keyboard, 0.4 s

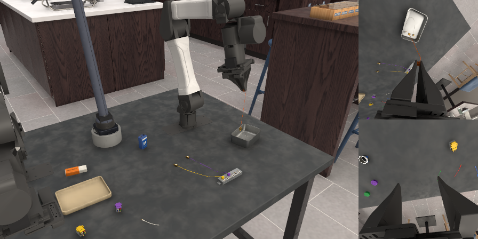R -299 454 397, -1 100 1, 81 0 58, 75. L 204 367 873, 19 97 -15, 86 -24 -45, 7. Camera 575, 0 48 88, 100 0 0

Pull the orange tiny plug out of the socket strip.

L> d1 f1 x5
